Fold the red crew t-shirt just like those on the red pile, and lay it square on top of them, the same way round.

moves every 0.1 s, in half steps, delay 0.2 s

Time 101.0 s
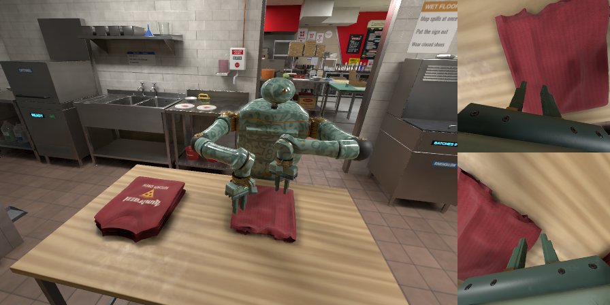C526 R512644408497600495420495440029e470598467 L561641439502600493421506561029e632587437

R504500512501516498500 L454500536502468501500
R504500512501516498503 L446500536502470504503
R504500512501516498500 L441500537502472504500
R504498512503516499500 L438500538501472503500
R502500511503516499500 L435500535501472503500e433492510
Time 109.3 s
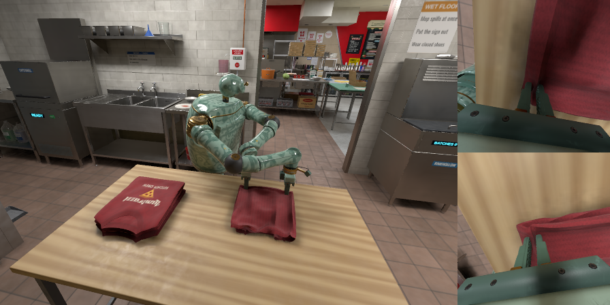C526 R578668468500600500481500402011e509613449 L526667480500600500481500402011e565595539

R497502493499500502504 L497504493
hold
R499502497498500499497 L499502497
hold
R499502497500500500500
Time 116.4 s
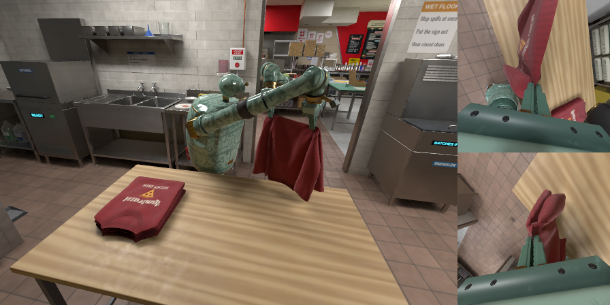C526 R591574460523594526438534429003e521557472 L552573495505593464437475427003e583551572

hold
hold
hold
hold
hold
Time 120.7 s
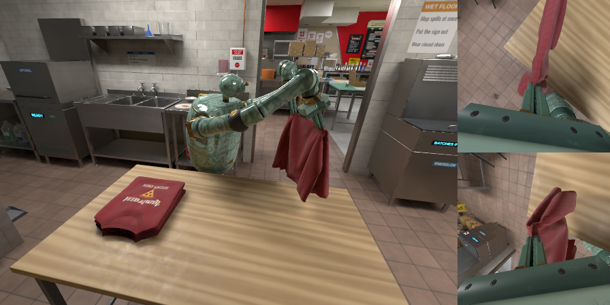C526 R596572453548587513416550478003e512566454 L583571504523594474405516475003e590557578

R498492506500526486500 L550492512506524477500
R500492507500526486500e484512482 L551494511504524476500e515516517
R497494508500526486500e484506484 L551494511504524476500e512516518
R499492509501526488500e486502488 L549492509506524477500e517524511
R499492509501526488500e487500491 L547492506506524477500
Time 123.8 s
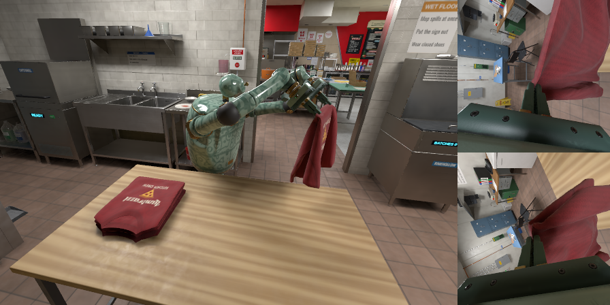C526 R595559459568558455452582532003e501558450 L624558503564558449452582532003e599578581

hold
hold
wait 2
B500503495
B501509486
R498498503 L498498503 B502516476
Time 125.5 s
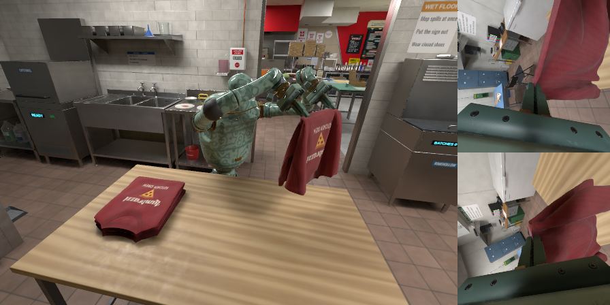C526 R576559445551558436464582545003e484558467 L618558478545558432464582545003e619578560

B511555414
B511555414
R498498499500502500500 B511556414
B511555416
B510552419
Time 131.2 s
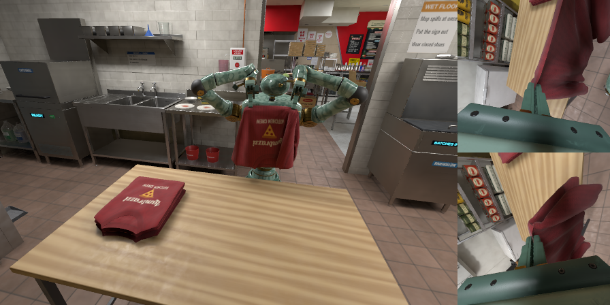C526 R529567514500574432515567573003e460547544 L581566504473574438515567573003e658547508

R501544516508500498500 L501544516511500498500
R502542511510500500500 L502540511511500498500
R501534503510500500500 L501536503508500498500
R499528494507502500500 L499528494507500497500
R495522479504502501500 L496522478
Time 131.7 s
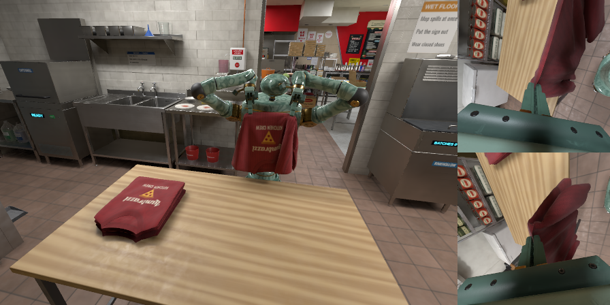C526 R530577519502579438515561578003e460552540 L582576508475579444515560578003e658550506

R492520466504500501500 L493520464504500498500
R489516452504500501500 L491518453504498498500
R491516443504502501500 L490518444502498497500e488540472
R490516440 L490518440502498497500
R488516439503502499500 L490518437502498497500
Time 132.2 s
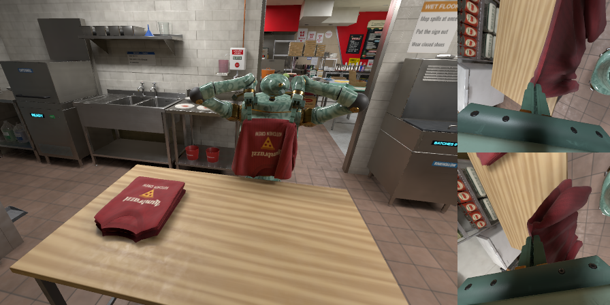C526 R528584512501582443516556581003e458557538 L580583501477582448516556581003e657556501

R488518439504500501500 L488518439504498498500
R488518446 L490518447
R494512467 L494512467
R498502489500502500500 L498504489
L501498503498500499500
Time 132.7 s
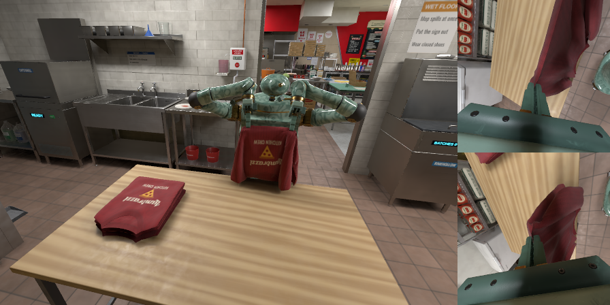C526 R525589496500584447516553583003e457563535 L577588486479584451517553583003e654567495

hold
hold
hold
hold
hold
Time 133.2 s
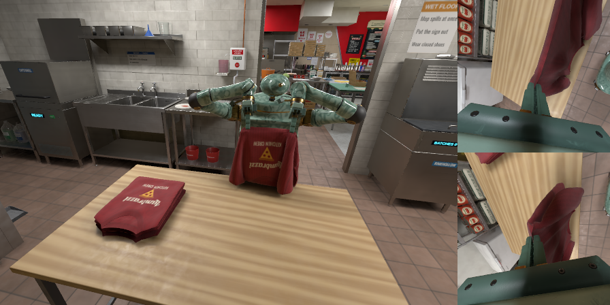C526 R525589494500584447517553583003e457564535 L577588484480584450517553583003e654568495

R497510483502500501500 L498510482503500499500
R492522463503500502500 L493522461504498498500
R491532450503502502500 L491532450505498496500e484542482
R491532450503502502500 L491534453502498497500
R492532456504502501500 L492534456502498497500
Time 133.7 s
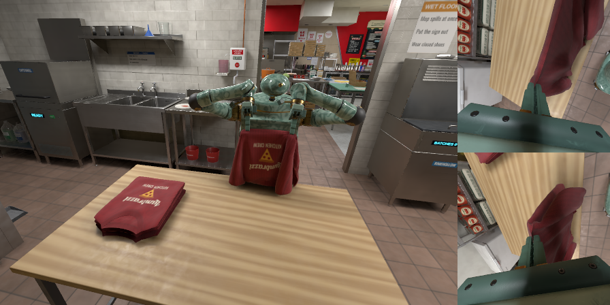C526 R524592491499585448517552584003e457565534 L576590480480585451517552584003e653570493

R492532456504502501500 L492536456502498497500
R491538453503502502500 L491538453503498495500
R491538453503502502500 L493538454502498497500
R492538456503502502500 L493538454502498497500
R492538456503500502500 L492538456502498497500e482544490
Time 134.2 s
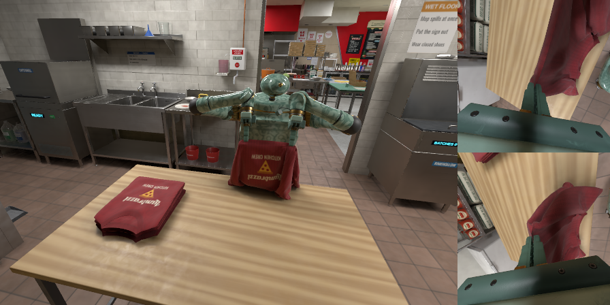C526 R522601478497587451517548586003e458571530 L573600468484587454517548586003e649581490

R492540456502500501500 L492542456e480550491
R492542456502502501500 L492544456499500497500e480550494
R492542456 L494544455499498497500e481546496
R493544454501500503500 L493546457
R493548454 L492548456501498498500
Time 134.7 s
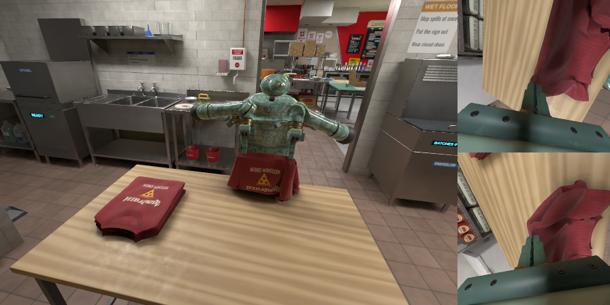C526 R519612466495589454518546587003e461577526 L571611455487589456518546587003e644592487

R491548453502502501500 L492548456501500498500
R492548456 L492548456499500497500
R492548458502502501500 L492548456499500497500
R492544458 L492546458499498497500
R490544457501500503500 L492546458
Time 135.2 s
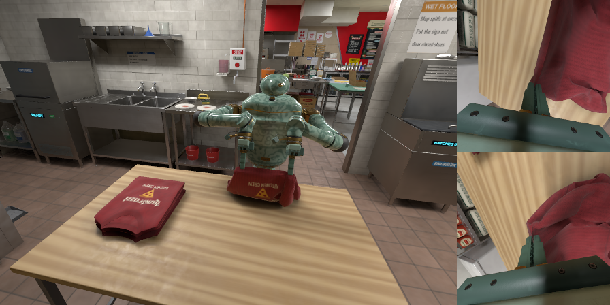C526 R517624453493589456518545588003e465585522 L569623443489589457518545588003e638603487

R492542458501500503500 L493544461499500497500
R493540461 L493542461501500498500
R493538464 L494538462
R493538464500500500500 L493536464
R493536464 L492536466
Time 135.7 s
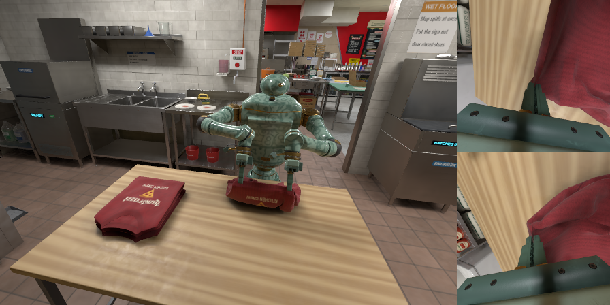C526 R514636442491590457517544588003e470592518 L567636432492590457518543588003e632610488

R493536464 L492534466500500500500
R493534464 L492534466
R494534467500502500500 L492534466
R495532468 L494534467
R494532467500500500500 L494532469500500500500
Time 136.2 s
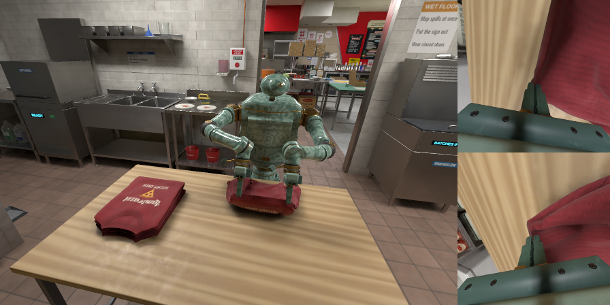C526 R512646432491590458517543589003e476598515 L565645422492590458518543589003e625613488

R494532467 L493530471
R494530469 L494528469500500500500
R496530471500500500500 L494528469
R495526472 L492526473
R497516483 L495514482
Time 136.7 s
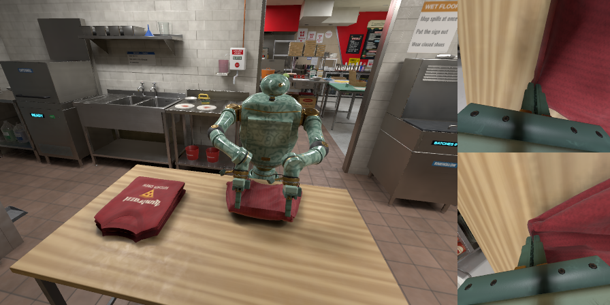C526 R511655424492591459518542589003e485603512 L563655413492591459518542589003e617613489

hold
L502496501500500500500
R499498502 L501498503
hold
hold
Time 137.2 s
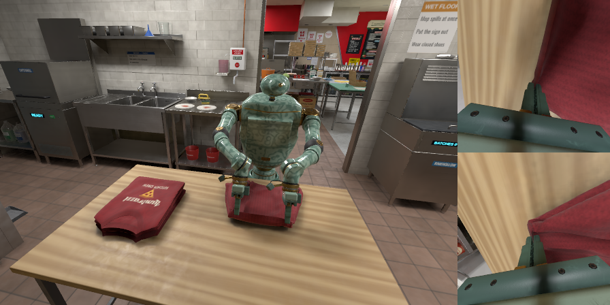C526 R510659420492591458518542589003e491604511 L562658409492590458518543589003e611611490

hold
hold
R500498500500500500510 L500498500500500500510
R500498500500500500507 L500500500500500500507
hold
R501498503 L501498503
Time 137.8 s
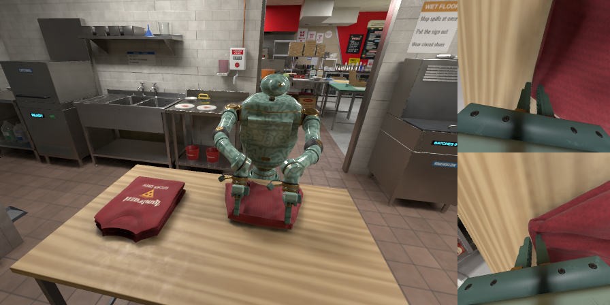C526 R510659420492591459518542589012e491604511 L562658409492591458518542589013e610611490

R501498503500500500510 L501498503500500500510
hold
hold
hold
R502498501500500500509 L499498502500500500509
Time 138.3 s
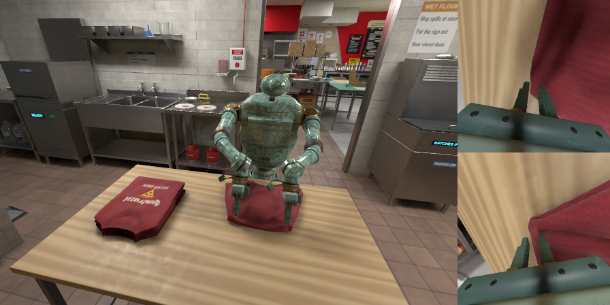C526 R510659420492591459518542589019e491604511 L562658409492591459518542589019e611611490

hold
R499490502503500499500 L502490501503500499500
R498478503506500499500 L503478502506500499500
R497462505508500498503 L504464505508500498503
R497448508509500497500 L505450506510500500500
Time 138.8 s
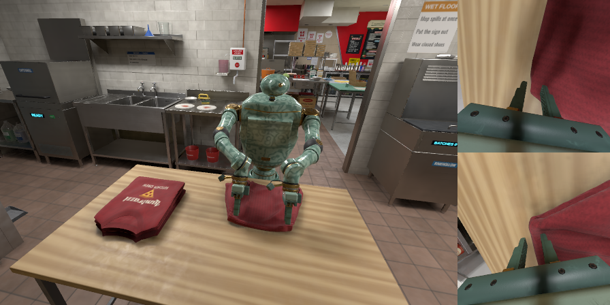C526 R510658420492591460518541589028e491604510 L562657409492591460518541590028e610610490

R496440509508500498500 L508444506510500500500
R495442511510500500500 L510446507509500497500
R493452514510498500503 L510454510509498497503
R494464515510496500500 L511464512508494498500
R492474519510494500500 L514474515509490501500
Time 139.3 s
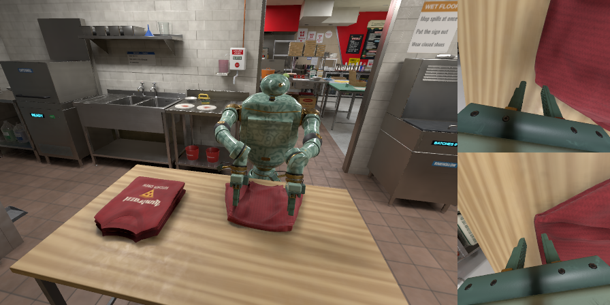C526 R509645422493594468518533593034e493596509 L564645411494594468519533593034e607602489

R491480523510492500500 L516480518509488501500
R491482530510490500500 L519482525510486500500
R490484539510490500500 L522482532510484500500
R488484545509490501500 L526484537509484501500
R489484551507490500500 L529486542509484501500
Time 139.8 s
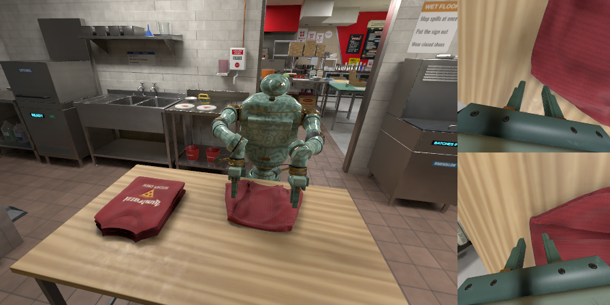C526 R507639428496597476512525596034e490591510 L568639415496597475509525596034e609600488

R491484556508490498500 L532486549509484501500
R489486563510490500500 L534486553510486500500
R487488569510490500500 L535488558510486500500e562512498
R486488573510490500500 L538488562509484501500
R485488579510490500500 L541488567511484502500
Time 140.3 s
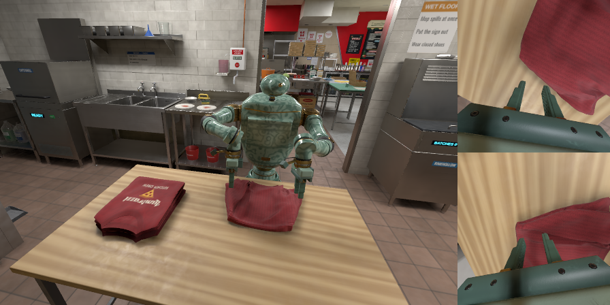C526 R504636442498598482503518598034e475588515 L576636427499598482496518598034e622606487

R486490585512490501500 L545488572512486501500
R485492589512490501500 L546490578512486501500
R485492594510490500500 L549492584512484501500
R484492598510492500500 L551494585512484501500
R482494604511490498500 L554496590512484501500
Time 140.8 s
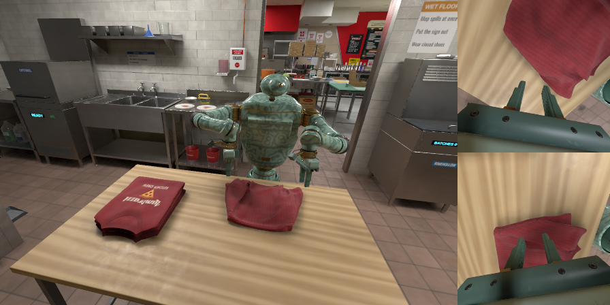C526 R500633463499600490494510599034e460586525 L587633445500599490483510598034e642605488

R483496607511490498500 L555496593512486501500
R482496611510490500500 L557496597512486501500e582484536
R487498590509492501500 L546498578509488501500
R493498546 L524500543
R498500511 L505500513504498501500
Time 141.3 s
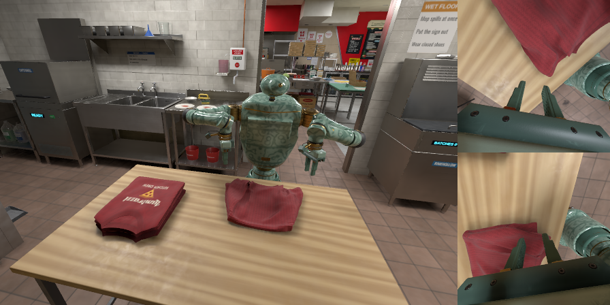C526 R496632490500600498486502599034e446586539 L602632468500600497470503595034e664600495

L500500500
hold
hold
R506502502500498500500 L498502503500506500500
R511504502500496500500 L495504504500512500500
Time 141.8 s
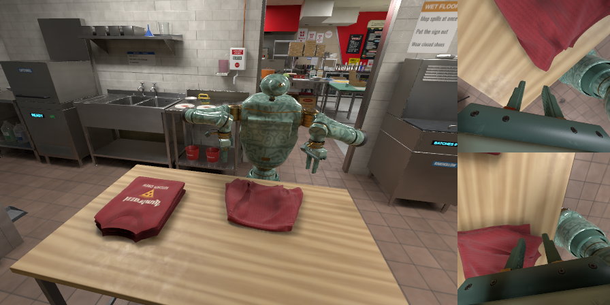C526 R495632493500600500485500599034e444586542 L603632471500600500468500595034e668599497

R512506503500492500500 L492506504500516500500
R515506503500492500500 L492506504500518500500
R515508503500490500500 L492508504500520500500
R517508504500490500500 L492508504500522500500
R517508504500490500500 L492508504500522500500
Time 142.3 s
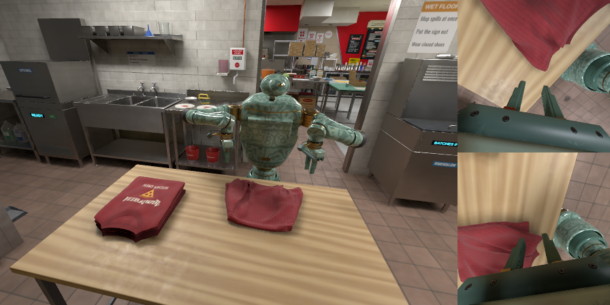C526 R498634493500600500480500598034e445586541 L602634472500600500480500598034e667600497

R517508504500490500500 L491508506500524500500
R519510504500488500500 L489510505500526500500e492506497
R519510504500488500500 L489512505500528500500
R519510504500486500500 L489510505500528500500
R519512504498486499500 L491512506500530500500
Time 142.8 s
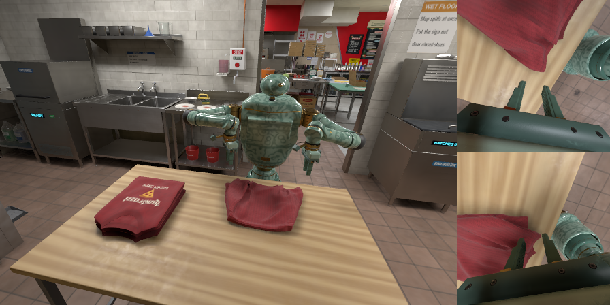C526 R503637494500600500470500595034e447587539 L599637473500600500502500600034e665603496

R521512505498486499500 L489512505500532500500
R521512505500486500500 L490514508500534500500
R519512504500484500500 L490512508500534500500
R519514504500484500500 L489514505500534500500e492508497
R518514505500484500500 L489514505500536500500
